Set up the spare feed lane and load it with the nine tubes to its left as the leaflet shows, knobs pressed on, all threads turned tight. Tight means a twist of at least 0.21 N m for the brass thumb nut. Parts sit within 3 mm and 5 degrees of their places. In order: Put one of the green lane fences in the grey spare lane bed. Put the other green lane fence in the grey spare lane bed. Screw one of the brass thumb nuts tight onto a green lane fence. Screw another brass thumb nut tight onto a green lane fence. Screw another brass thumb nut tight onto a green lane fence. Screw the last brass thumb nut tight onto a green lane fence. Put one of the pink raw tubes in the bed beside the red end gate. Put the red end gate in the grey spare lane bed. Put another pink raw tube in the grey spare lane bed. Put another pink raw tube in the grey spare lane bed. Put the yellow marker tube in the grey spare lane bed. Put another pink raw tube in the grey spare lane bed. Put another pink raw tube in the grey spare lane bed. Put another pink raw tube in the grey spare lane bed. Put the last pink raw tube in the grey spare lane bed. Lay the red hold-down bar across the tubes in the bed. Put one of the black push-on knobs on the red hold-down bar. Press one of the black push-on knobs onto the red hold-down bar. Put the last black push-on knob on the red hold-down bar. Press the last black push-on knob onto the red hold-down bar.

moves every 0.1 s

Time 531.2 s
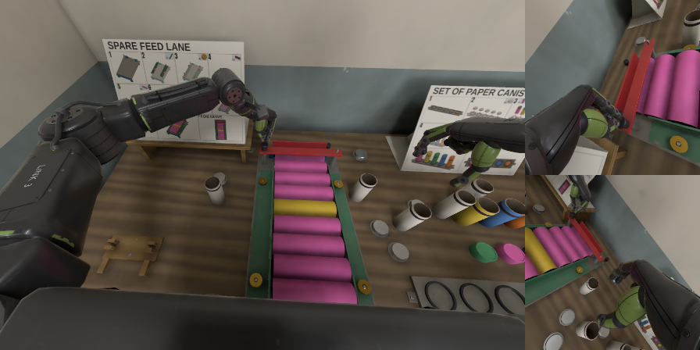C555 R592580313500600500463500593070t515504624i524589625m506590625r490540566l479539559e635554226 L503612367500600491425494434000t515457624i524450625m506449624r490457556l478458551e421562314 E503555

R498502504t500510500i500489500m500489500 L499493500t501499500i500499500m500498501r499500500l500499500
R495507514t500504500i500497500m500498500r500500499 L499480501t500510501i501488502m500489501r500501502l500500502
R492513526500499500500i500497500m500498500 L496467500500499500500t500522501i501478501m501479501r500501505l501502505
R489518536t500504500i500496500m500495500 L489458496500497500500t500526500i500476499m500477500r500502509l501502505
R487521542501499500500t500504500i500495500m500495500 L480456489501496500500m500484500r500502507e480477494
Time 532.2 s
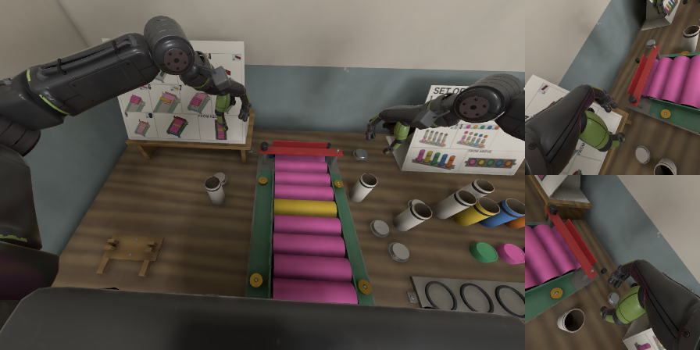C555 R582600350500600500458500591045t515517624i524577625m506577625r490540566l479539559e630541260 L480583352499600495435496424048t515485624i524422625m506422626r490460566l478460558e399547303 E503555

R485520544502499500500m500502500l500500501 L455488472501493501500l500501501
R484521543501498500500i500501500 L455490472501492501500
R485522543 L454492472501492500500
R485521543501499500500 L454495472501492500500l501500501
R485522543501499500500 L454497472501492500500
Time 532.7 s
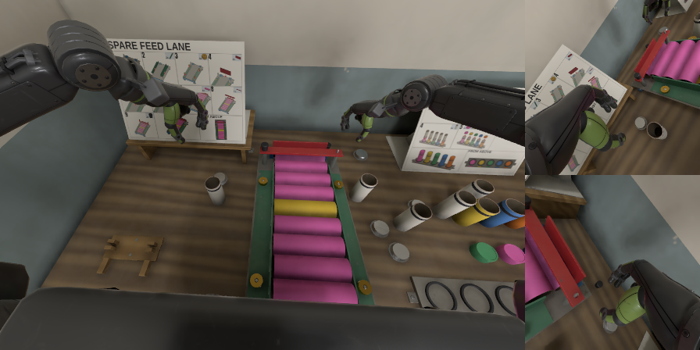C555 R575611371500600500456500590048t515515624i524578625m506578625r490540566l479539560e618544283 L458580339499600498446498416048t515485624i524422625m506422626r490460566l478461559e380547282 E503555

R486524543501499499500 L454498472501493500500
R488529539501499499500 L459499475501494499500
R490534533501499500500e462529531 L469500480
R494535524 L480500486500499500500
R498531512501500500500 L492499493
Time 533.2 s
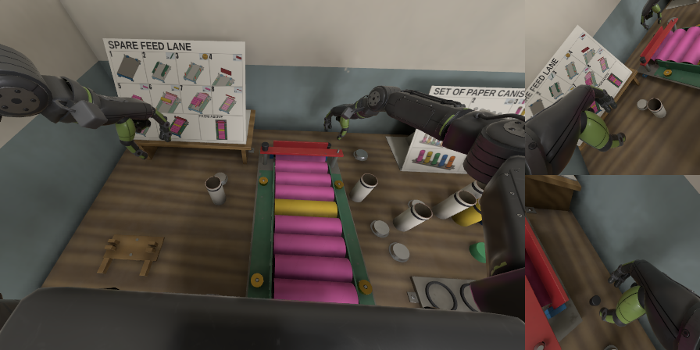C555 R569628391500600500454500589048t515515624i524578625m506579625r490540566l479539560e600557300 L439580328501600500453500412048t515485624i524422625m506422626r490460566l479461560e370548259 E503555

R500522503
R501510500
hold
hold
hold
hold
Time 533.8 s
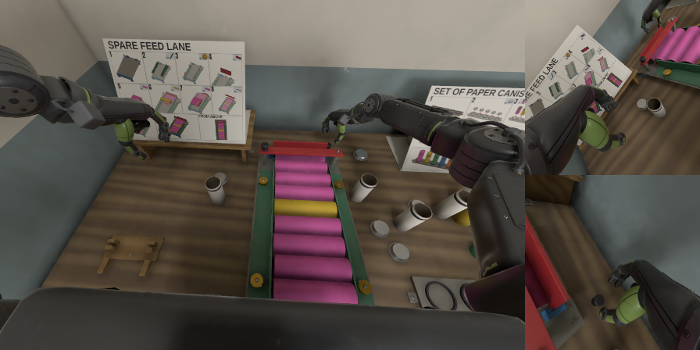C555 R568634392500600500454500589048t515515624i524578625m506579625r490540566l479539560e597562301 L439580328500600500453500412048t515485624i524422625m506422626r490460566l479461560e370548258 E503555

hold
R501499499
L501499499
R501499498
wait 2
R500506499t500505500i500495500m500496500
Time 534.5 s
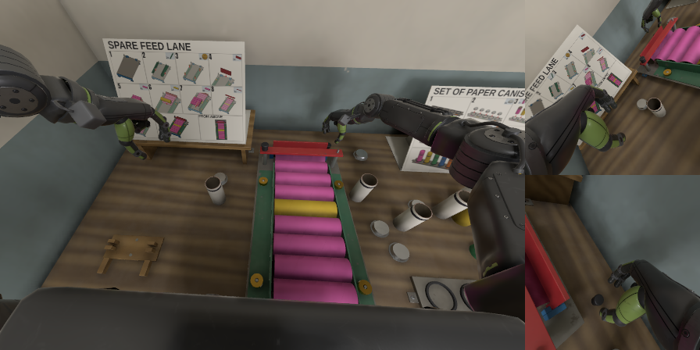C555 R569635392500600500454500589048t515515624i524578625m506578625r490540566l479539560e597562301 L439580328500600500453500412048t515485624i524422625m506422626r490460566l479461560e370548258 E503555

R501514499m500495500
R501519499t500505500i500495500
R500520499t500505500i500495500m500496500
R500518499t500504500i500495500m500496500
R501515499t500504500i500495500m500496500
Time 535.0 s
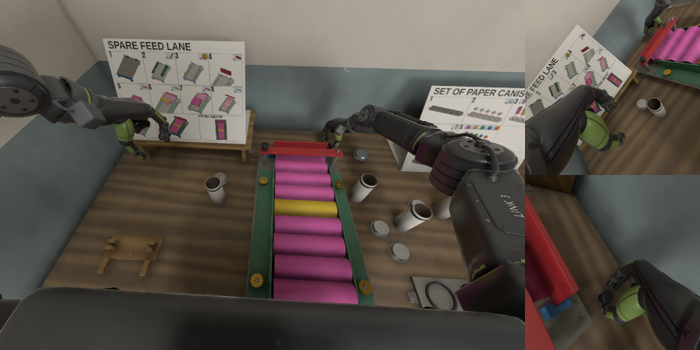C555 R569645392500600500454500589032t515523625i524569625m506571625r490540566l479539560e593569301 L439580328500600500453500412048t515485624i524422625m506422626r490460566l479461560e370548258 E503555

R501508499t500505500i500495500m500496500
R501502498t500505500i500495500m500496500
Rt500505500i500495500m500496500
Rt500505500i500495500m500496500
Rt500500499i500499500m500496500
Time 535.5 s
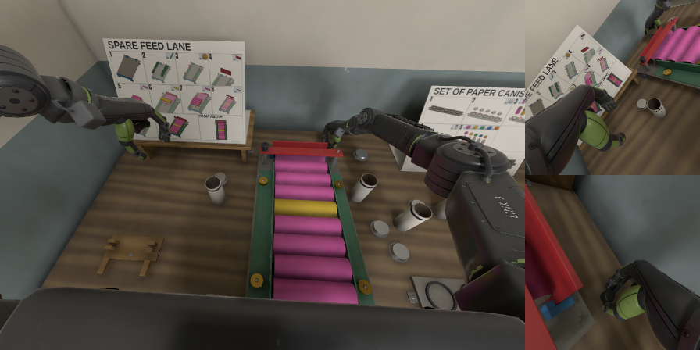C555 R569647392500600500454500589020t515528625i524563626m506565625r490540566l479539560e592571302 L439580328500600500453500412048t515485624i524422625m506422626r490460566l479461560e370548258 E503555

Rm500496500
Rm500495500
Rt500504499i500497499m500500499
Rt501513497i499493498m500498498r500500497l500500498
Rt501518495i499491497m500495497l501500497
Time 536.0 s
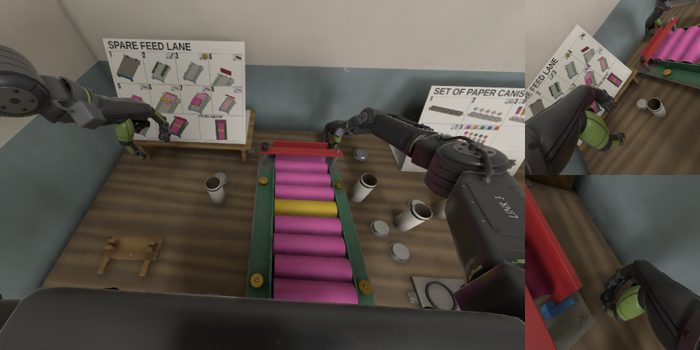C555 R569647392500600500454500589018t515529624i524562625m506563625r490540565l479539559e592571302 L439580328500600500453500412048t515485624i524422625m506422626r490460566l479461560e370548258 E503555

Rt501514497i499492498r500500497
Rr500500497l501501497
Rt502512497r500500497
Rr500500497l500500498
Rr500500497l500500498
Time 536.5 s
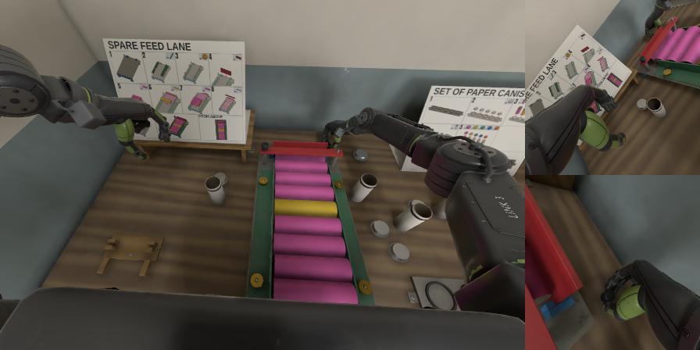C555 R569647392500600500454500589017t514530624i524562626m506562625r490540560l479540555e592571302 L439580328500600500453500412048t515485624i524422625m506422626r490460566l479461560e370548258 E503555

R500497499
R500487499r500501497l500501498
R500474498e509481501
R501461497e514472499
R500453495r499501499l500501499e516469497
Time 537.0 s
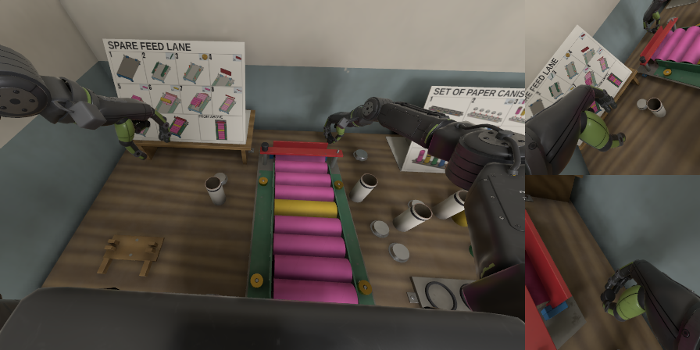C555 R569635392500600500454500589017t515530624i524562626m506562624r490541557l479541552e596563301 L439580328500600500453500412048t515485624i524422625m506422626r490460566l479461560e370548258 E503555

R499451491499500500500t503514496i498492497e516469495
R498452487498500500500r499501499l500501499e516468491
R497454480498500500500t503516495i498491497m500493498r500501499
R497458474497500500500t502518495i498490497
R496465467496500501500t502519494i498489496m500492497
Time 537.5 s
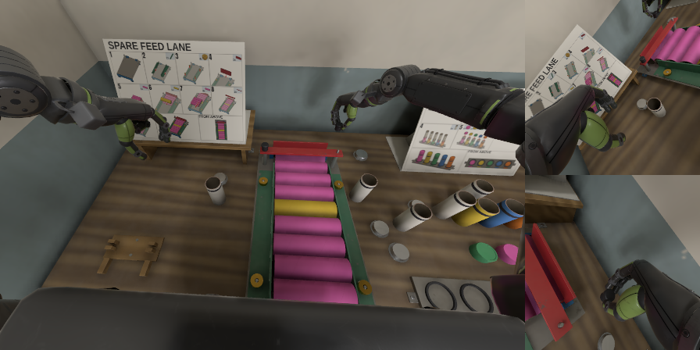C555 R567612383501600498455502589017t515530624i524562625m506562625r490542556l478542551e607546295 L439580328500600500453500412048t515485624i524422625m506422626r490460566l479461560e370548258 E503555

R495473462496500501500
R494490458496499501500e518485480
R495506460496499500500
R497517473497500500500
R499519488
